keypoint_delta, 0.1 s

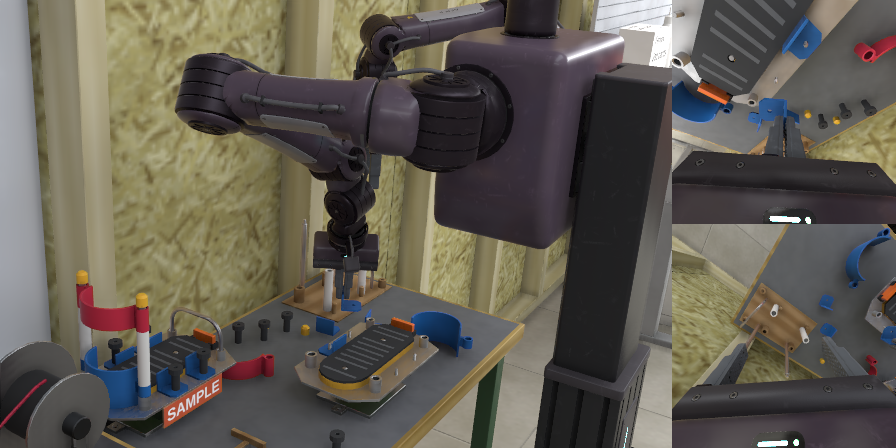R 95 481 1627, 0 100 1, 13 1 -99, 95. L 46 618 1353, 0 94 35, -100 0 1, 2. Base. Camera 760, 2 34 94, 100 -5 0

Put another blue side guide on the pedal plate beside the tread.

R500500499 L516502450523499503513499496 B500500500
